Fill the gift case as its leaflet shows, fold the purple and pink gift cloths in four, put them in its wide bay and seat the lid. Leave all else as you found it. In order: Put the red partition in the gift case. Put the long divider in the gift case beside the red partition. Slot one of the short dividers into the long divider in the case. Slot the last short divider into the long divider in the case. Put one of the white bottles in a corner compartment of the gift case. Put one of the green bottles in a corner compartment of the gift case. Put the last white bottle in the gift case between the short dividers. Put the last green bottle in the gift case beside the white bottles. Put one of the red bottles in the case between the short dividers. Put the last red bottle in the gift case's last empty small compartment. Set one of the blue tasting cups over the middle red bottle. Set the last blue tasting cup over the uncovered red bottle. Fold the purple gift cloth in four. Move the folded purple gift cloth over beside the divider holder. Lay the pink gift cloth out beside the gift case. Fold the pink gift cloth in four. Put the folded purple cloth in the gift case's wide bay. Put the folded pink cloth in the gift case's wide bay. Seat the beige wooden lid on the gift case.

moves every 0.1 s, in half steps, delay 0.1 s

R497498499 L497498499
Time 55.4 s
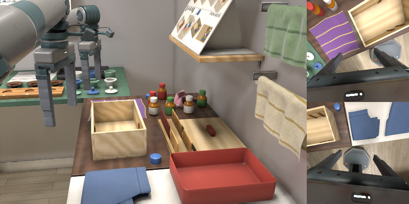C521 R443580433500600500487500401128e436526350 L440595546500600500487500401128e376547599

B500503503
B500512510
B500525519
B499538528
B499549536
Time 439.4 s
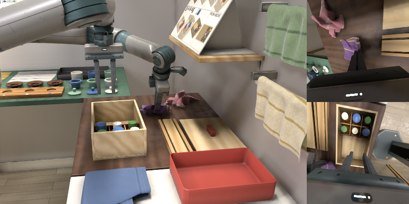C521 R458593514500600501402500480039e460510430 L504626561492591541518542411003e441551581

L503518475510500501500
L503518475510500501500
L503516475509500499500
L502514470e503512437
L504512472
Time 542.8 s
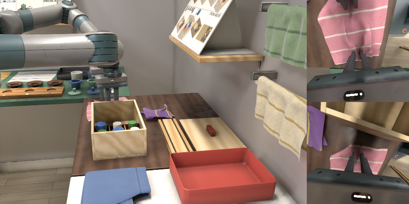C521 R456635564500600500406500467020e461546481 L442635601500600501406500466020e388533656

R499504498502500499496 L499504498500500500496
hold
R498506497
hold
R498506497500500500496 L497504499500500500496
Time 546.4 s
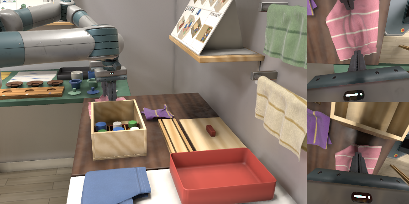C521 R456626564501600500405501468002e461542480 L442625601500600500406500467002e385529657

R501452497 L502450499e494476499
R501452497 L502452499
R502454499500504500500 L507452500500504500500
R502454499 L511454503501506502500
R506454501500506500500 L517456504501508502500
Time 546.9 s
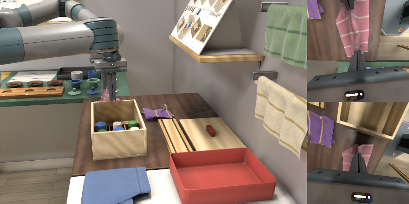C521 R456617564501600500405500469002e461536480 L443616601500600500405500469002e383525657

R507454500500508500500 L522458505500508500500
R510456501500510500500 L524460504500508500500
R511456503500510500500 L525458506502510499500
R513454501500510500500 L525458506502510499500
R510456501500510500500 L525458506502510499500
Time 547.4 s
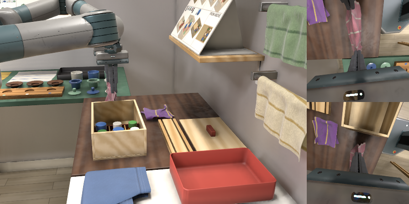C521 R458609564500600500403500474002e461531480 L448608603500600500403500474002e384522656

R510460501502510499500 L524462504500508500500
R507464500502508499500 L521466503500508500500e511486491
R507472500500506500500 L515474502e507488493
R504480500500504500500 L510480501e506490494
R502488499 Le506492494
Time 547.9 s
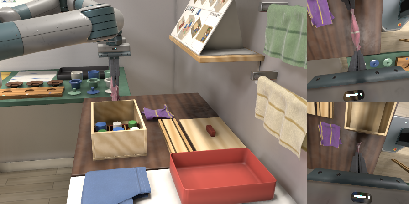C521 R460602565500600500402500480002e460527479 L452602604500600500402500479002e386518654

hold
hold
hold
hold
hold
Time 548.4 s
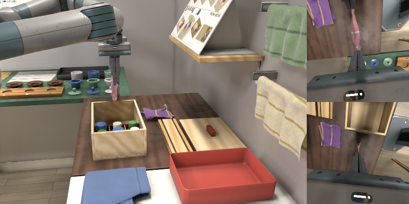C521 R460601565500600500402500480002e460526480 L453601604500600500402500479002e386517654

L499498498500502500500
hold
hold
hold
hold
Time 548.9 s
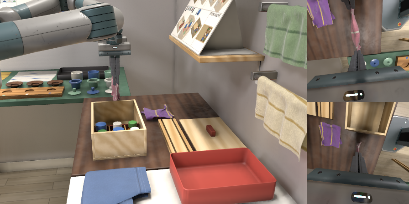C521 R460601565500600500402500480002e460526480 L453601604500600500402500480002e386517654

hold
hold
hold
hold
hold
hold
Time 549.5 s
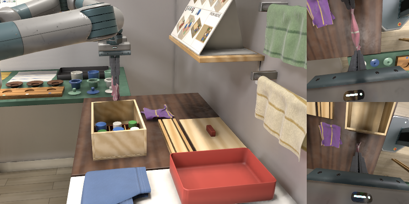C521 R460601565500600500402500480002e460526480 L453601604500600500402500480002e386517654

R502498499 L502498499
R506500498 L506498498
R514500500 L514500500
R524502501 L523502502
R531502504 L531504504
R534504505 L536504505
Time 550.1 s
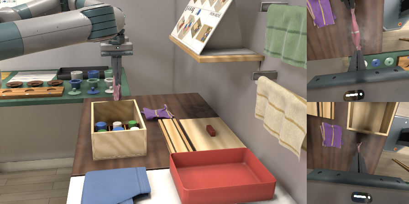C521 R463601565500600500402500480002e460527480 L455601605499600500402499480002e387518653

R535504506 L536504505
R536504505 L536502505501500497500
R536504505 L536504505
R536504505 L536504505
R536504505 L536504505
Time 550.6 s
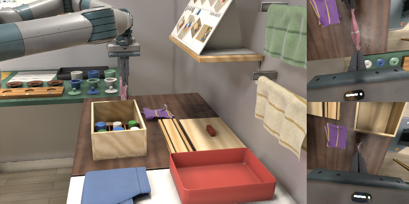C521 R471602567500600500402500480002e459529482 L463602606500600500402500480002e392519651

R536504505 L536504505
R536502505 L536504505
R536504505 L535504504
R531504504 L531504504501502497500e525506484
R525506503501500497500 L524504501e519504488
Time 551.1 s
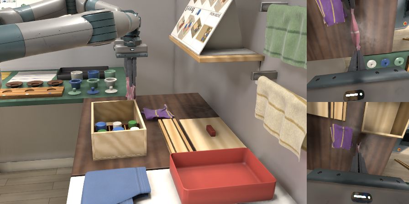C521 R478604568500600500402500480002e459531485 L470604607500600500402500480002e396520648

R510508501502500496500 L509508499501502494500e507502496
R496512498503500493500 L495510496501500494500
R482514495502500492500 L481514496502500492500
R474516493502500492500 L472516494502500492500
R470516490502500492500 L470518493502500492500
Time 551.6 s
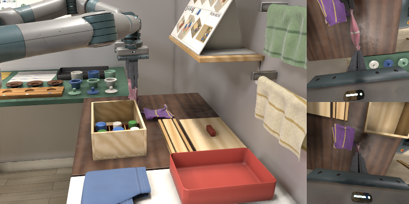C521 R479606569504600501402504480002e459532485 L471606608504600501402504481002e397520648

R469518491502500492500 L469518491502500492500
R469518491502500492500 L469516491502500492500
R468516490502502492500 L468516490501500490500
R466516491504502491500 L467516492501500490500
R466516491503500489500 L466516491503500489500
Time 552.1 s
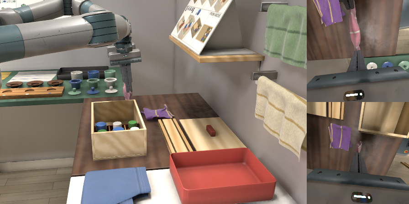C521 R473610567510600502402510481002e460532482 L465610606510599502402510481002e391522652

R466516491503500489500 L468516490503500489500
R469516491503500489500 L468516490503500489500
R469516491503500489500 L469516491501500487500e473510517
R469516491503500489500 L469516491501500487500e471510518
R469516491503500489500 L467516492501502487500e474510514
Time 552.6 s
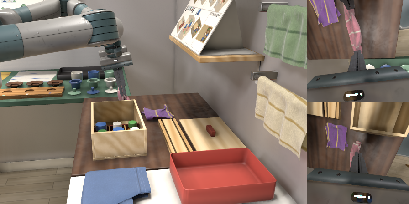C521 R467614566517598504403518481002e460531480 L459614605518598503404518481002e386524656

R467516492503500486500e497494507 L469516491503502489500
R469518491503500486500e497496507 L469516491504500488500
R469518491503500486500e496496509 L469516491504500488500
R469518491503500489500 L469518491503500486500
R469518491503500489500 L470518490501500487500
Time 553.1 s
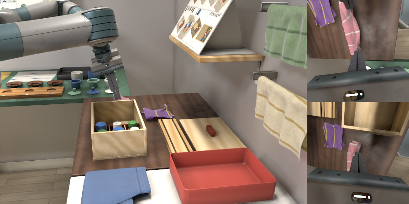C521 R461617565526596505405527481002e460530481 L453617604526596505405527482002e381526659

R470518493501500487500 L470520493501500487500
R470518493503500486500 L470520493501500487500
R470520493503500486500 L470520493503500486500
R470520490503500486500 L471518492503500486500
R471520492504500488500 L470520490504500488500
